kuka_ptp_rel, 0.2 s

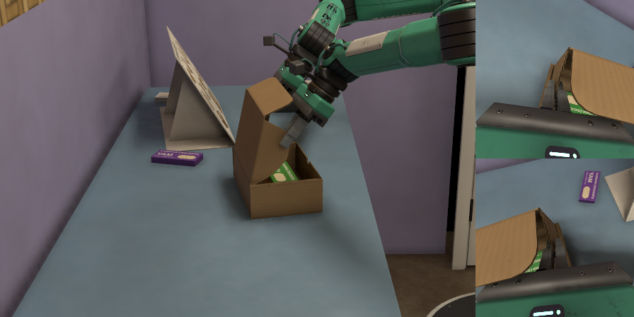R joints 79 34 -87 104 44 -77 81, 687 -119 171, 61 -1 -79, -10 -99 -7, 4. L joints 98 29 -111 104 52 -67 96, 682 101 171, 62 3 -79, 12 -99 6, 3. Torso joints 633. Base. Camera 987 1602 727, -12 -92 -36, -99 15 -4

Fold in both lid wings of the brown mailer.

R: PTP_REL {A1 -2.53, A2 0.82, A3 -1.91, A4 4.06, A5 -10.84, A6 -0.10, A7 6.94}
R: GRIP(0.0)
L: PTP_REL {A1 -1.99, A2 -0.08, A3 -1.94, A4 4.00, A5 -11.75, A6 -2.88, A7 9.62}
L: GRIP(0.1)
